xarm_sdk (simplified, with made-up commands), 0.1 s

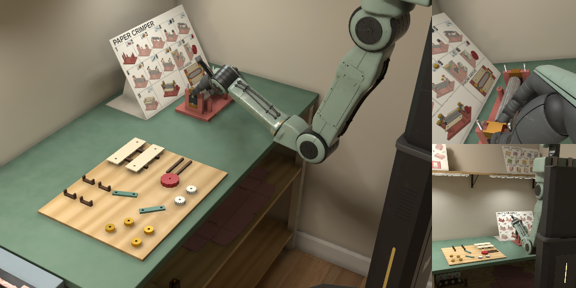R 717 -97 108, 73 8 -68, 9 -100 -2, 4, tips 19 40 148, 21 72 150, 8 54 76, -13 51 68. Base. Camera -440 1326 1099, 50 -67 -55, -79 -62 3
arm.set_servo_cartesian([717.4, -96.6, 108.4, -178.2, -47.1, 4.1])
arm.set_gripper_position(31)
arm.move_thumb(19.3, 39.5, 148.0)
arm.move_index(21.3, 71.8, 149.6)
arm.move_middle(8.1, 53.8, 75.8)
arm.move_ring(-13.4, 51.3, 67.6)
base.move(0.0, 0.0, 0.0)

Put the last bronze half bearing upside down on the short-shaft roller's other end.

arm.set_servo_cartesian([717.6, -96.0, 105.6, -178.2, -47.1, 4.1])
arm.set_gripper_position(0)
arm.move_thumb(21.1, 52.2, 144.3)
arm.move_index(23.5, 58.3, 144.9)
arm.move_middle(8.1, 53.8, 76.4)
arm.move_ring(-13.3, 50.6, 68.2)
